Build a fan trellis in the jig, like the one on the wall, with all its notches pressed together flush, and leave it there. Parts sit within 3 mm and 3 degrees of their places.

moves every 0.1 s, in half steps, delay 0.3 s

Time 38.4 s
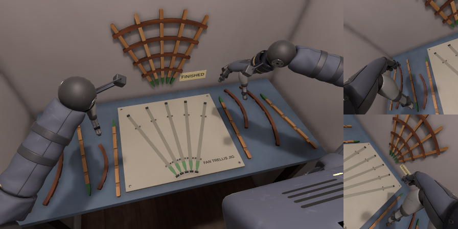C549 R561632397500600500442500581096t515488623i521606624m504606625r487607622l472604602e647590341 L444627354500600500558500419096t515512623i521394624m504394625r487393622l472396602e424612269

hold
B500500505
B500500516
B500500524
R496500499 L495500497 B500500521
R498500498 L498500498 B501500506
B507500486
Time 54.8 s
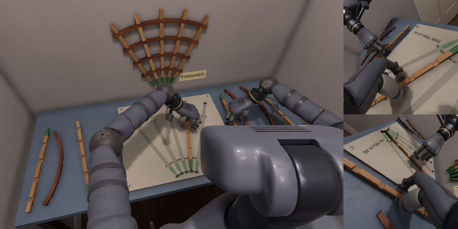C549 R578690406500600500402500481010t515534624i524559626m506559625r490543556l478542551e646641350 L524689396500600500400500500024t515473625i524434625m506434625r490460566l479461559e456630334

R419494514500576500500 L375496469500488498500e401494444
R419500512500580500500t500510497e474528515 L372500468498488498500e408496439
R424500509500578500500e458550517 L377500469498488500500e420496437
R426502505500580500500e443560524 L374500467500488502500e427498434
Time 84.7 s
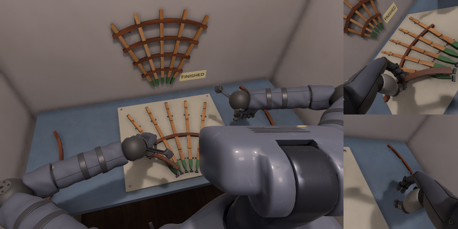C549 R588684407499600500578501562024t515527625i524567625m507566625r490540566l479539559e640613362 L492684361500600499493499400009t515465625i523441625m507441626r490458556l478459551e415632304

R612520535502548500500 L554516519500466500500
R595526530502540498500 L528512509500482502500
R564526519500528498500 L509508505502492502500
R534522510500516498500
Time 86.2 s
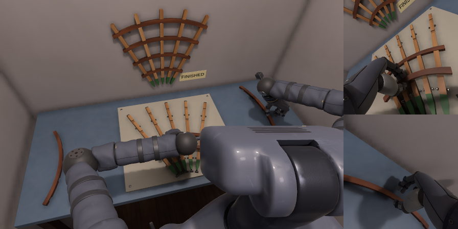C549 R626692418500600500599500513024t515527625i524567625m507566625r490540566l479539559e647617355 L511688368499600500532501405009t515465625i523441625m507441626r490458556l478459551e440641324

R500506500 L498502500498502498500
R500514500 L498504500
R500520500 L498510498500502500500
R500520500t500505499i500497500m500496500 L500514498
R500516500t500506499i500496500 L500512500
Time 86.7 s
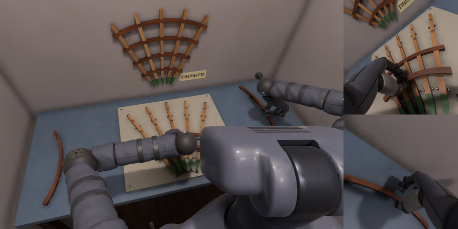C549 R625693418500600500599500513024t515527625i524567625m507566625r490540566l479539559e646617355 L511689368500600500532500405009t515465625i523441625m507441626r490458556l478459551e440641324

R500508500t500505500i500496500m500495500 L500510500
R500502498t500503500i500496500m500495500 L500508500
Rt500503500i500496500m500495500 L500506500t500491497i500504499m499505498r500499500
R500500500t500504500i500495500m500495500 Lt500497499i500501499m500502499
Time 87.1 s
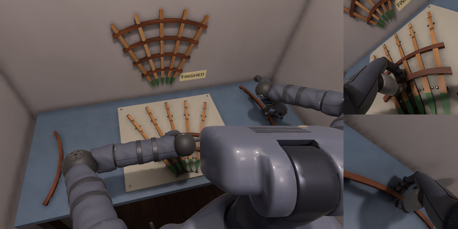C549 R625697418500600500599500513018t515531624i524564625m507563625r490540566l479539559e646618356 L510691368500600500531500405009t515465625i523441625m507441626r490458556l478459551e440642323

Rt500499500i500495500m500501500 Lt500501500i500499500m500499500r500501500
Rt500502500i499500500m500499500 Lt500502500i500498500m500498500r500501500
Rt501507498i499499499m499497498r500500499l500500499 Lt500503500i500496500m500497500
Rt501512496i499497498m499494497r500500497l500500497 Lt500504500i500495500m500496500
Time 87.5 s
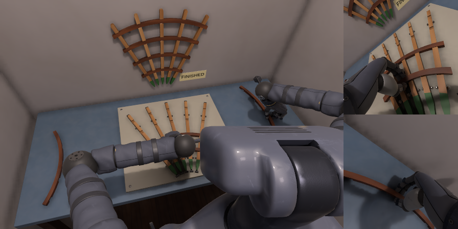C549 R625697418500600500599500513011t515533625i524559626m507559626r490540566l479539559e645618356 L510692368500600500531500405011t515466625i524441625m507441626r490457556l478459551e440643323

Rt501513496i499495498m499494497l501500497 Lt500505500m500493500r500500503l500501501
Rt501511497m500494498r500500497 Lm500495500r500501504l501502505
Rr500500497l501501498 Lm500498500r500501507l500501504
Rl500500498
